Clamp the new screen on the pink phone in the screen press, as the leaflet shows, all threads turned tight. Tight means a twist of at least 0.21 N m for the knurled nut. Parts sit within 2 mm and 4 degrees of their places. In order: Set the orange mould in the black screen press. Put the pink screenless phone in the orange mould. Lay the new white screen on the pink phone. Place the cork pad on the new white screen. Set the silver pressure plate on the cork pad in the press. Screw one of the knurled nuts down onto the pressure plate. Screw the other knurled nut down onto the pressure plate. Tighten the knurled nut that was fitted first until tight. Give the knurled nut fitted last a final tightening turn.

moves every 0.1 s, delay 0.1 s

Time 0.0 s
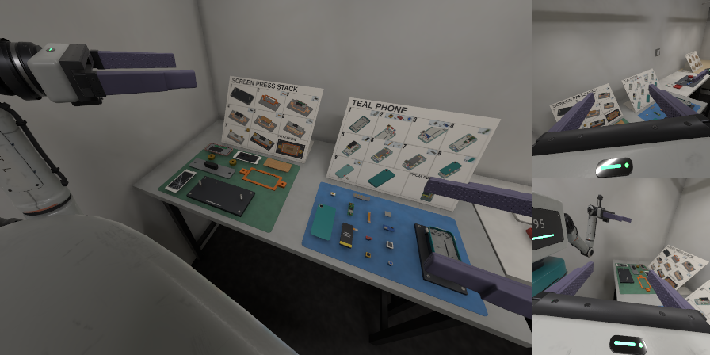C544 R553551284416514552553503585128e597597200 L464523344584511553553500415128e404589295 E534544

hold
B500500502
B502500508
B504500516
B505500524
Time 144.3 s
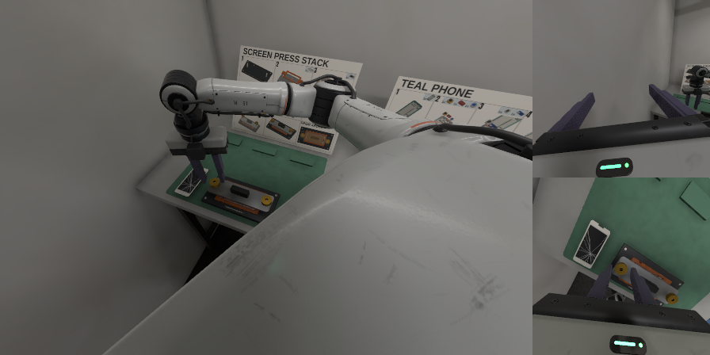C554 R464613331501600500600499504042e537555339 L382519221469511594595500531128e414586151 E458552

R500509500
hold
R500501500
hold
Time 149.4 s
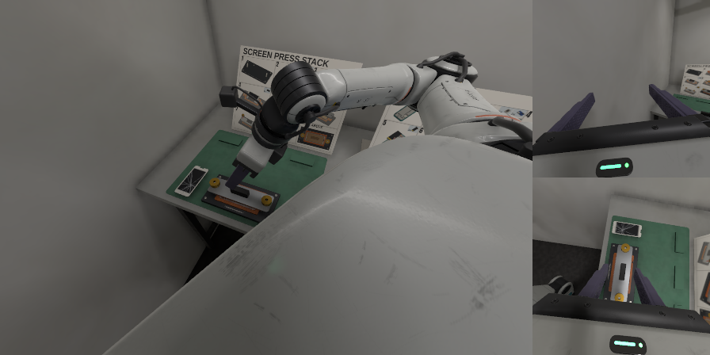C554 R484592320457588518538500593060e583543335 L382519221469511595595500531128e414586151 E458552

hold
hold
hold
hold
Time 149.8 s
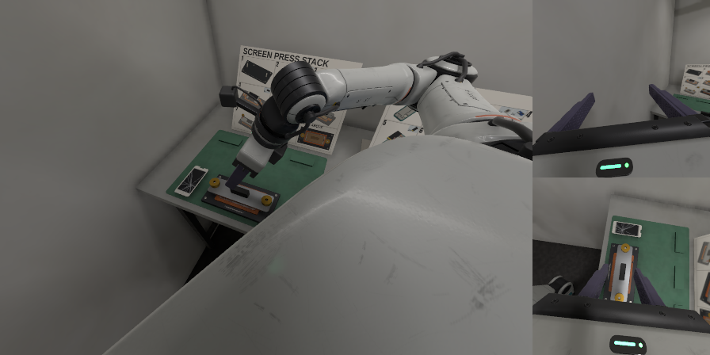C554 R484592320457588518538500593060e583543335 L382519221469511595595500531128e414586151 E458552

done
